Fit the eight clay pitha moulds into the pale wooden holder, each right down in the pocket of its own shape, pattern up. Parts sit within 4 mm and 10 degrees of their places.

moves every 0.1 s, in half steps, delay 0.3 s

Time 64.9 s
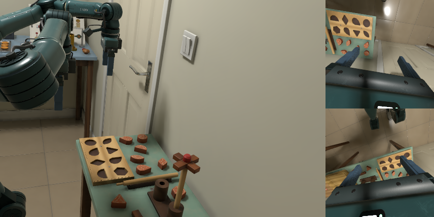C524 R438593450501600501470499595110e447550376 L459595532500600500470500595110e393550566

hold
B501500504
B502500515
B504501529
B506502543
B508502554
B509502563
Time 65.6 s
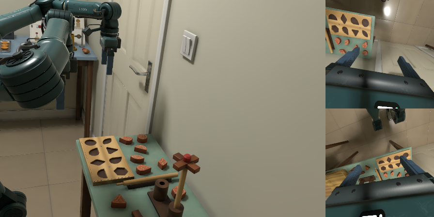C524 R439593453500600501467499594110e449550378 L457594535500600500467500594110e391550567

B510503569
B510503572
B510503571
B510503568
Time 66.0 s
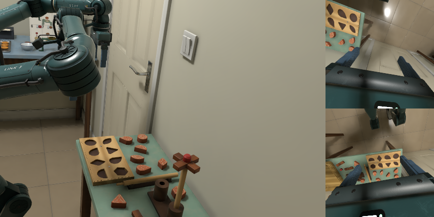C524 R440593470500600501451499587110e462550396 L444594555500600500451500587110e375550574

B509502561
B507502552
B506501541
B504501528
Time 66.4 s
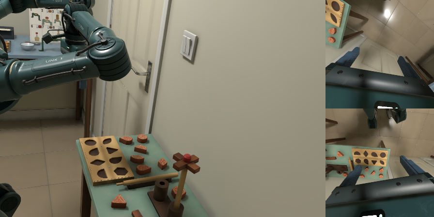C524 R438593492500600501434500575110e476550425 L424595575500600500433500575110e352550580

B502501513
hold
hold
hold
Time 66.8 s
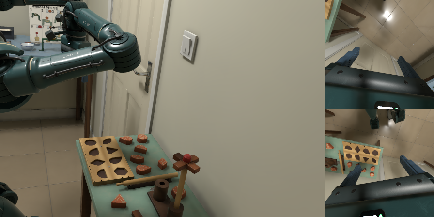C524 R436593503500600501426500567110e481550443 L412595584500600500425500567110e338550580

hold
R506520502500502500500
R514542503500506500500
R533558509500514500500
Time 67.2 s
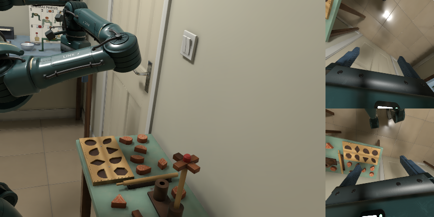C524 R436593503500600501426499567110e481550444 L412595584500600500426500567110e338550580

R552566516500524500460
R567576521500532500460
R577584522500536500460e510538482
R581588524500538500500
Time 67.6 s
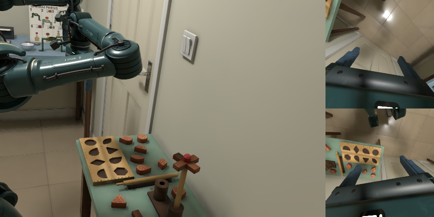C524 R441603505500600501431500572110e482555443 L412594584500600500426500567110e338550580

R583592524503538499500
R583592524503538499460
R584592525501538498460
R582586526501538498463
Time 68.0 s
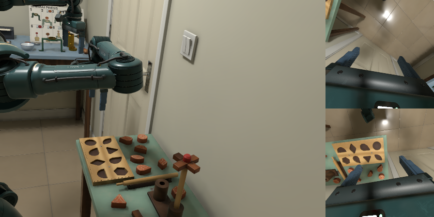C524 R458621510500600500454500589102e485564440 L412595584500600500425500567110e338550580

R580578526501536498500
R572566523503532499500
R561556519503528499500e498518518
R540540514500520500500
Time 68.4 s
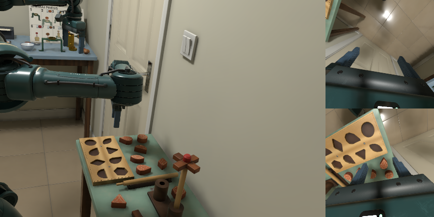C524 R476641515500600500481500598066e486573441 L412594584500600500425500567110e338550580

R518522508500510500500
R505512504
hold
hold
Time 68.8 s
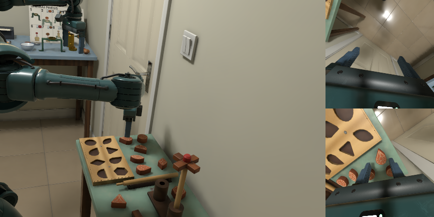C524 R487652518500600500499500600052e485578445 L412595584500600500426500567110e338550580

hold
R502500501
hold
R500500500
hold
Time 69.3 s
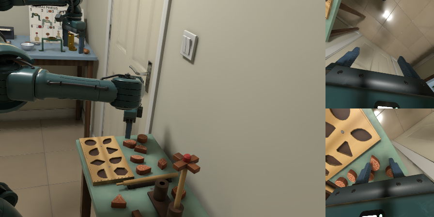C524 R488653518500600501499499600052e485579445 L412594584500600500426500567110e338550580

hold
R503500497
R510498491
R517498481500502500500
R523498476
R520500479500502500500
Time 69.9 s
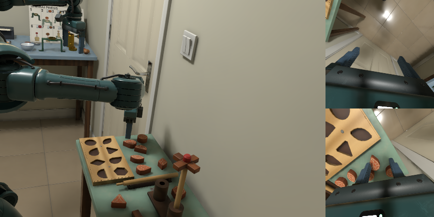C524 R488653518500600501499499600052e485579445 L412595584500600500426500567110e338550580

R513500487
hold
hold
R500502500
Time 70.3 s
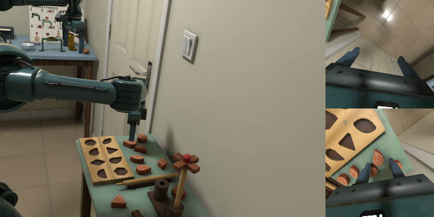C524 R492653514500600501501499600052e486579441 L412594584500600500426500567110e338550580

hold
hold
hold
R501514498
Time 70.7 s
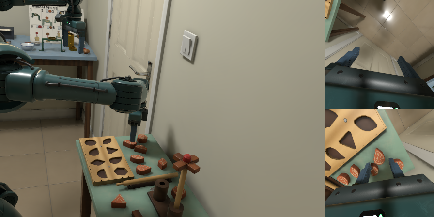C524 R493653513500600501501499600052e486579440 L412595584500600500425500567110e338550580

R501528498
R499534497
R498530499498500499478
R500520500
hold
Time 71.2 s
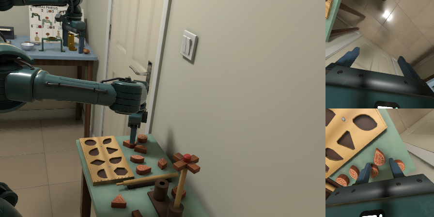C524 R493656513500600501501499600052e486580441 L412594584500600500426500567110e338550580

R500502500
hold
hold
hold
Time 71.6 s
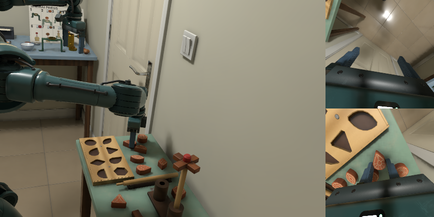C524 R493661513501600500501500600035e485582442 L412595584500600500426500567110e338550580

hold
R500490500
R500476500500502500500
R499462497502508501500
R496456492500516500500
R494458481500536500500
R489466471500556500500
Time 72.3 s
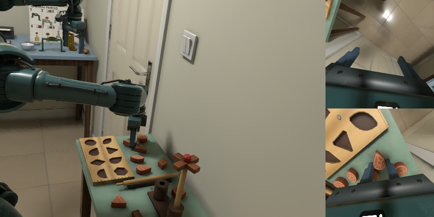C524 R493658513501600500502500600035e486581441 L412595584500600500426500567110e338550580

R486480461500572500500
R483492458500582500500e502490458
R482498456500586500500e499492455
R482500456500588500500e497500454
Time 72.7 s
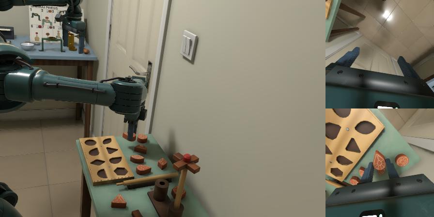C524 R491649509501600500528499596035e486578436 L412595584500600500426500567110e338550580

R482502456499586502500e497502454
R483500456499586502500e497498454
R484500454500588500500e493498453
R482500454500588500500e491500452
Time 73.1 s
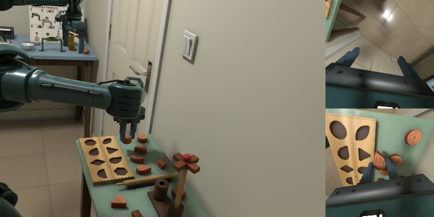C524 R487648499501600500580499560035e486577426 L412595584500600500425500567110e338550580

R482500456500586500500
R483502458500584500500
R484510461500576500500
R486516466499566502500
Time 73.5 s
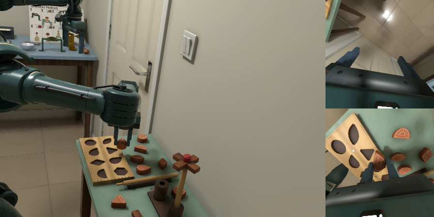C524 R484649489501600501600499499035e484576416 L412594584500600500425500567110e338550580

R491516478499544502500
R495514490500522500500
hold
R500504500500502500500
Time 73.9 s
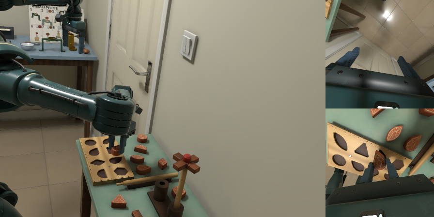C524 R480651480500600501583500444035e482578407 L412594584500600500426500567110e338550580

hold
hold
R500500500
hold
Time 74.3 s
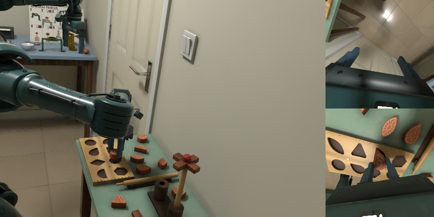C524 R480653479500600501577500436035e482578406 L412595584500600500425500567110e338550580

hold
R503506499
R503512499
R503516499500498500500
R500516500
R500516500
R500516500
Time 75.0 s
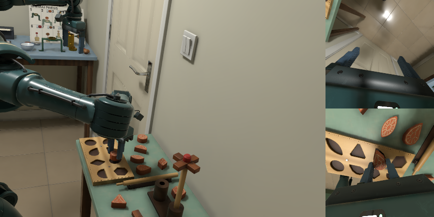C524 R480654479500600501577500436035e482579406 L412595584500600500426500567110e338550580

R500514500
R500508500
hold
hold
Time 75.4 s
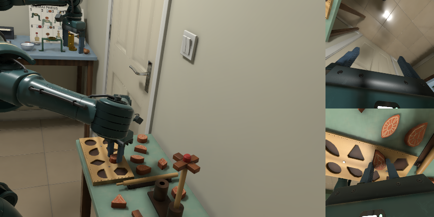C524 R480658479500600501578500437035e482580407 L412595584500600500426500567110e338550580

R500502500498500499510
R500502500498500499508
hold
hold
R500494500
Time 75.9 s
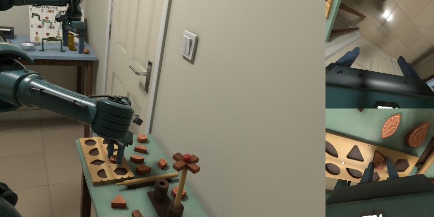C524 R480659479501600500578500437037e482580408 L412594584500600500426500567110e338550580

R500484500
R507472498502506501500
R517460495502514501500
R539460490500530500509
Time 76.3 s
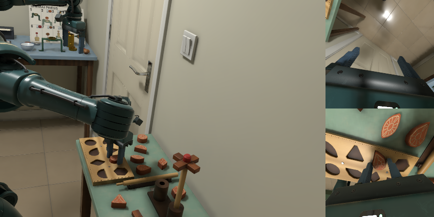C524 R480659479501600500578499437043e482580408 L412595584500600500426500567110e338550580

R569470484500552500500e496486486
R588488480500566500500
R588508478500568500500
R572518482500556500500
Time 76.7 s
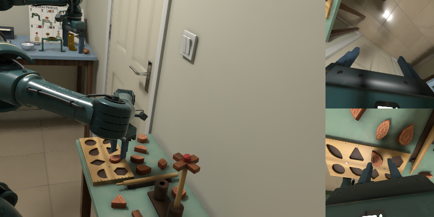C524 R484651478500600501569500428044e481578405 L412594584500600500426500567110e338550580

R542518489500534500500
R519512494499514497500
R507506498499504497500
R502504501
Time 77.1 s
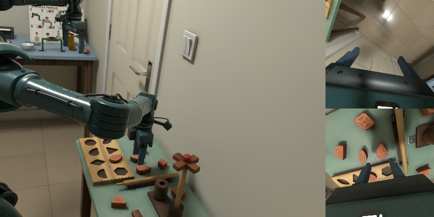C524 R502651473500600501529501404052e480578403 L412595584500600500426500567110e338550580

hold
hold
hold
R498514499
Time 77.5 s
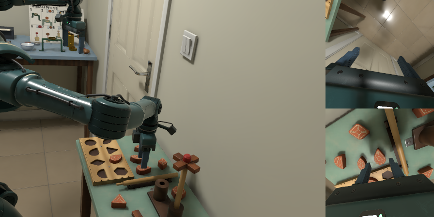C524 R505653473501600500522500402052e481578404 L412594584500600500425500567110e338550580

R498530499
R501534498499500502500
R500528500500500500478
R500518500500500500500
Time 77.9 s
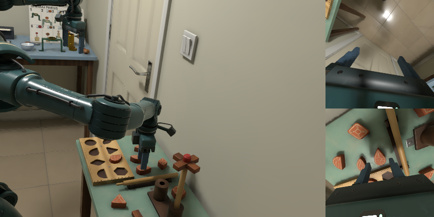C524 R505655473501600500522500402052e481579404 L412594584500600500425500567110e338550580

R500508500
hold
R500502500
hold
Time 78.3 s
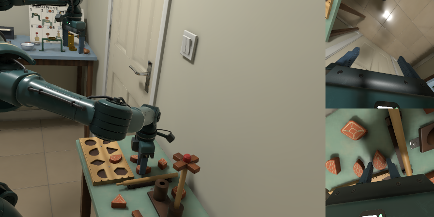C524 R505661473500600500522500402036e481580406 L412594584500600500426500567110e338550580

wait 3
R500490500
R498478499
R492464504500494500500
R480454508500484500500
R454456516500462500500
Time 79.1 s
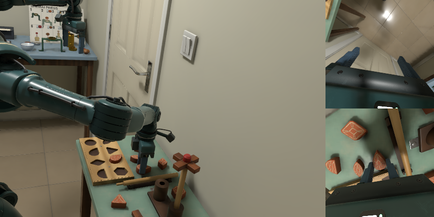C524 R505659472500600500522500402035e481580406 L412595584500600500426500567110e338550580

R428464524500442500500
R410480528500426500500e506490508
R398494532501418503500e509492522
R393500535501414503500
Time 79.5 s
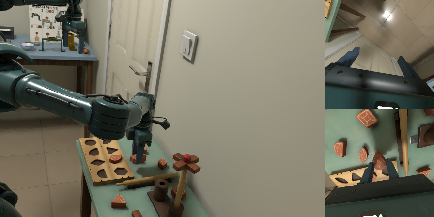C524 R497650475501600500542500409035e481578404 L412594584500600500425500567110e338550580

R397502534500416500500
R407508529500424500500
R422516524499436502500
R448518516499458502500
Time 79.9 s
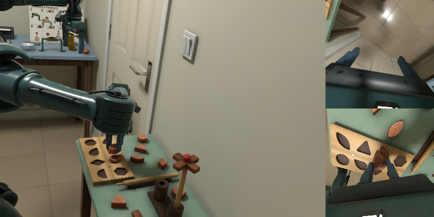C524 R475649482501600500587500451035e482577408 L412595584500600500426500567110e338550580

R472514507502478501500
R489508502
hold
hold
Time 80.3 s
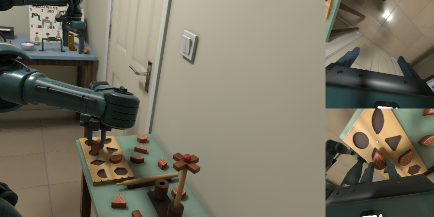C524 R461652487501600500600499491035e485579418 L412595584500600500426500567110e338550580

hold
R500500500
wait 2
R502506501
R502514501498500499500
R500518500
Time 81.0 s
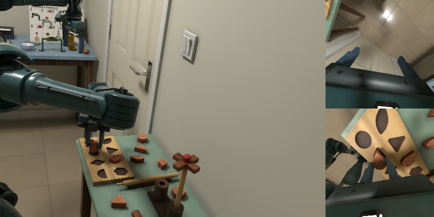C524 R460653487500600501600500492035e485579418 L412595584500600500426500567110e338550580

R500516500e501498509
R500516500
R499516502
R500514500
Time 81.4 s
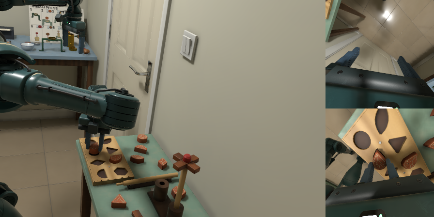C524 R460656487501600500600499492035e485580419 L412595584500600500425500567110e338550580

R500508500
hold
hold
R500502500500500500510
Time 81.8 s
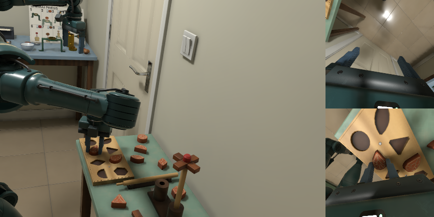C524 R460659487501600500600499492035e485581421 L412594584500600500426500567110e338550580

R500502500500500500508
hold
hold
R500498500
R500490500
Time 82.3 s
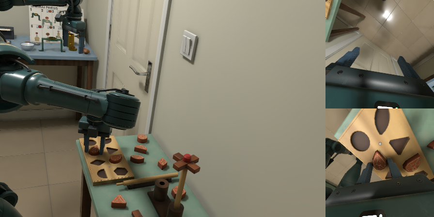C524 R460659487501600500600499492043e485581421 L412595584500600500426500567110e338550580

R502478501500502500500
R508464503500510500500
R518458508500522500500
R538466518500544500500
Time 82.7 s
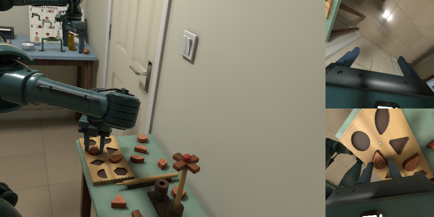C524 R460658487501600500600499492043e485580421 L412595584500600500426500567110e338550580

R559476527500564500500
R570488531500578500500
R575496534500586500500e504496520
R577502535501590498500e503496527
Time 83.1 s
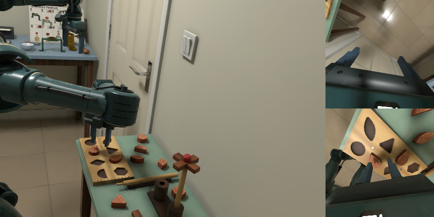C524 R466650490501600500595499467043e485578419 L412594584500600500426500567110e338550580

R579502536501590498500e503502528
R577502535500588500500e503502533
R575502534500588500500
R570510531501580498500
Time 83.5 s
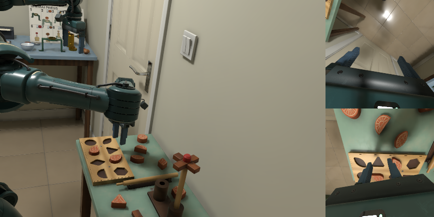C524 R483649498501600500555500416043e486577423 L412594584500600500426500567110e338550580

R561518525501568498500
R540518518501546498500
R520514509501524498500
R508510503501510498500
